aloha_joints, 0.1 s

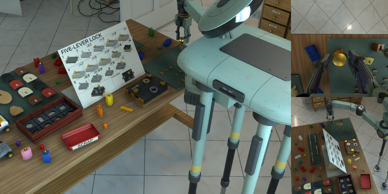R joints 68 100 -87 49 -84 99 71, 718 -461 877, 0 0 -100, -100 -1 0, 52. Torso joints 581. Base. Camera -488 1015 1960, 56 -54 -63, -70 -71 0
[1.185, 1.748, -1.524, 0.852, -1.471, 1.721, 1.244, 0.43, 0.581, 0.000, 0.000, 0.000]

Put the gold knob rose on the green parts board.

[1.185, 1.749, -1.523, 0.851, -1.470, 1.722, 1.244, 0.45, 0.581, 0.000, 0.000, 0.000]
